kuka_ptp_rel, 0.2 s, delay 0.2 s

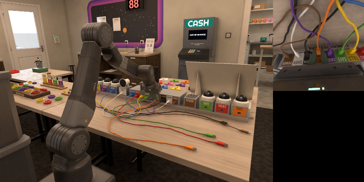R joints -2 36 81 -3 33 5, 686 -45 57, 50 0 -87, 1 100 0, 14. Torso joints 299. Base. Camera -304 -561 453, 80 53 -29, 55 -84 -3

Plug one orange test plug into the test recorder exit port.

PTP_REL {A1 0.06, A2 0.68, A3 -1.25, A4 0.10, A5 0.57, A6 -0.15}
GRIP(0.0)
